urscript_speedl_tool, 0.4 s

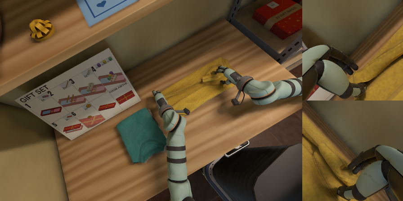R 232 626 341, -22 89 41, -43 -47 77, 36, tips 12 15 104, 18 64 105, 4 64 105. L -71 632 253, -23 89 40, 43 46 -78, 28, tips 13 -20 104, 18 -60 106, 3 -61 105. Base. Camera 655, -16 92 35, 99 17 0

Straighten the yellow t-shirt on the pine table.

speedl(in_tool([-0.001, 0.000, -0.006, 0.35, -0.01, 0.01]), a=5) # right
rq_move(139) # right
set_thumb([0.000, 0.000, 0.000]) # right
set_index([0.000, 0.000, 0.000]) # right
set_middle([0.000, 0.000, 0.000]) # right
speedl(in_tool([0.001, 0.002, -0.004, -0.26, 0.00, 0.00]), a=5) # left
rq_move(148) # left
set_thumb([0.000, 0.004, -0.001]) # left
set_index([0.000, 0.000, 0.000]) # left
set_middle([0.000, 0.000, 0.000]) # left
set_base([0.000, 0.000, 0.000])
